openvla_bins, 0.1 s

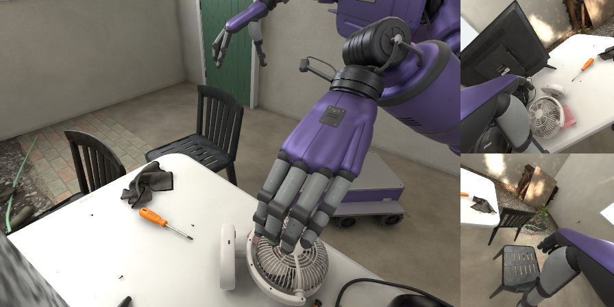R 48 -406 1089, 2 81 58, -100 3 -1, 168, tips 26 -18 216, 37 182 218, 7 183 219, -22 184 213, -49 181 180. L 148 103 542, 0 83 56, 66 -42 62, 168, tips 27 43 202, 37 -206 201, 7 -207 202, -22 -208 196, -49 -203 163. Camera 566, -2 -81 -58

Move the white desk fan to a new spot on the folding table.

128 128 128 128 128 128 255 128 128 128 128 128 128 128 128 128 128 128 128 128 128 128 125 142 128 126 125 125 255 128 128 128 128 128 128 128 128 128 128 128 128 128 128 128
